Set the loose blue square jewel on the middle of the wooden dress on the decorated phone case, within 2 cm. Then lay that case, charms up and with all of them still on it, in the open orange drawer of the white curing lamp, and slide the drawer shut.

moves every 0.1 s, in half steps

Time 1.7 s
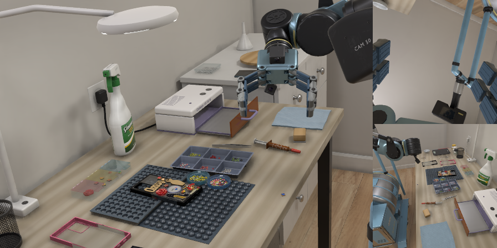C522 R535591478481543412598502480120

R500500497
R500502500503498502500
R502506501508494506493
R504514505514488512500
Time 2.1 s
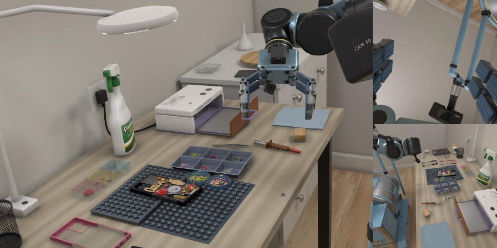C522 R535592478482545413598506482113

R505520506518484515494
R507524510523480519500
R510526510525478520495
R509526511527478521500
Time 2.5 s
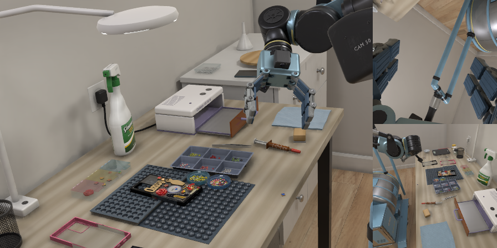C522 R537597481487556418598521499102

R507526510527478521495
R507526510527478521500
R509526511527480521495
R509526511527480521500
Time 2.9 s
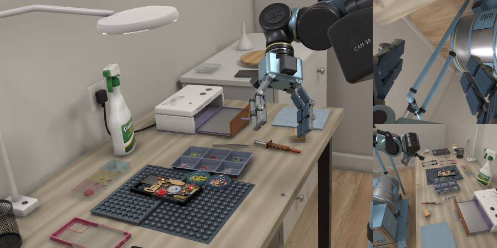C522 R539602483488568428592535518092

R509526511527478521495
R507526510527478521500
R509526511525480520495
R509526511527480521500
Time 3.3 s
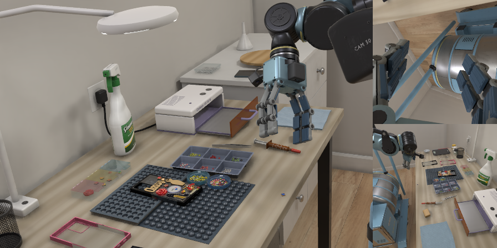C522 R540607486488577437583543536081

R509526511527478521495
R509524511527478521500
R509526511527480521495
R509526511527480521500
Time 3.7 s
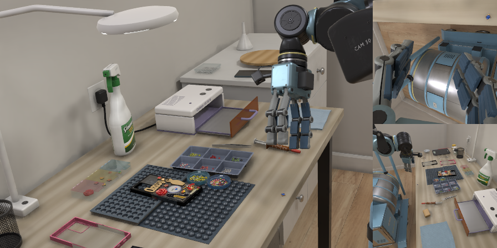C522 R543614489483586451567546558070

R507526510527478521495
R506524512527478521500
R507524510527480521495
R509524511527480521500
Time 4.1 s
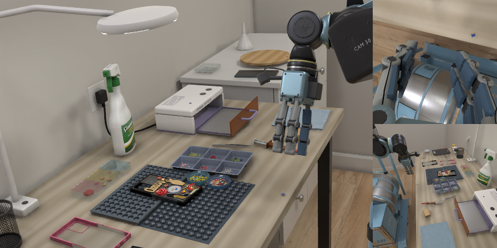C522 R544619491476590464549543575059

R509524511527478521496
R508524513527478521500
R507524510525478520495
R507526510524480522500
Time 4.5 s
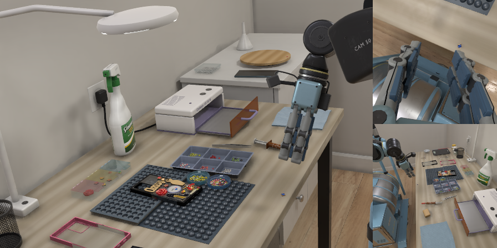C522 R546623494468591474532536587049

R507526510525480523495
R509524511527480521500
R509524511527478521495
R509524511527478521500
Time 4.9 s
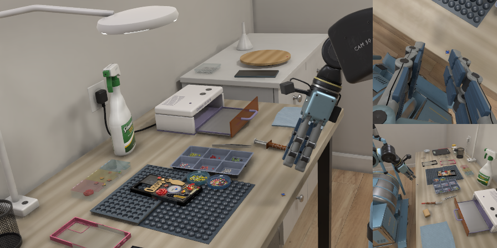C522 R548630497455588486511521597039

R507524510527480521495
R507522510525480520500
R507520510523480519500
R505518506520484517500
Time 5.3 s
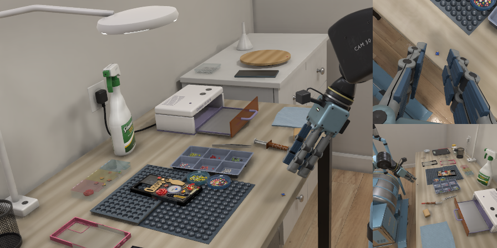C522 R550634500444583493495505600034

R503512502514490512500
R502506501508494506500
hold
hold
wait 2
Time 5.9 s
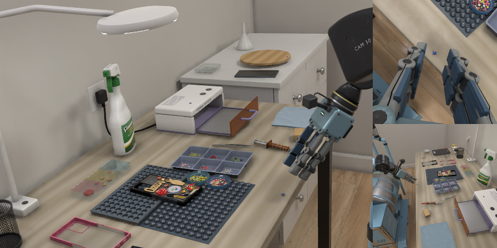C522 R550635500441581495491500600034

hold
R498500496
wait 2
R495500497500500500497
R487508498
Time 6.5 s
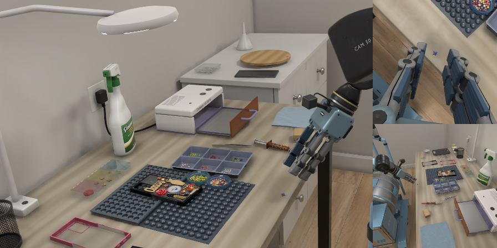C522 R550636500441581495491500600034

R475518497500500500494
R460530498
R451538497
R455540498
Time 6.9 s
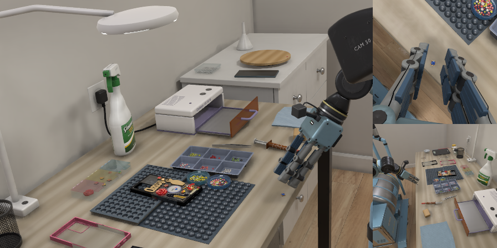C522 R543641500441580495491500600028

R470536498
R484526498
R494518498
R500510497
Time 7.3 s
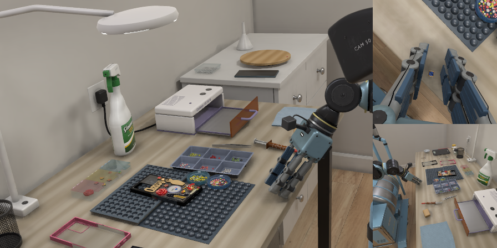C522 R538647500441580495491500600028

hold
R500502497
R500502497500502500497
hold
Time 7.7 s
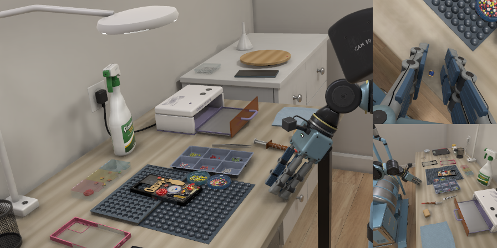C522 R539647500441580495492500600025

hold
R498502496501500498494
R498502496501500498490
R497502498500500500490
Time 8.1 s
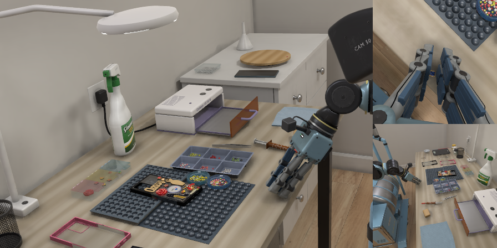C522 R539647499441581495492500600014

hold
hold
R497498498
R494480498
R487462501
